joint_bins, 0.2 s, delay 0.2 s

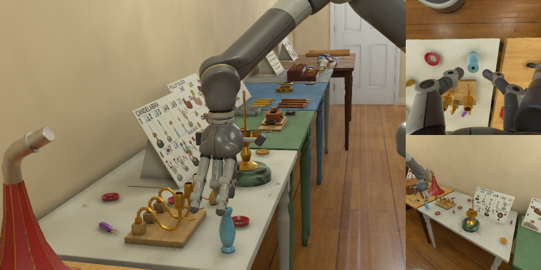R joints -42 44 13 85 -28 62 -64, 456 487 947, 0 0 -100, -27 96 0, 40, tips 0 -33 176, 30 125 157, 0 30 178, -30 125 157. Torso joints 791. Base. Camera -197 1432 1374, 58 -78 -24, -81 -59 -5

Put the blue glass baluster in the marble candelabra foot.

128 131 128 128 128 125 130 68 128 128 128 128 128 128 128 128 128 128 128 128 128 128 128 128
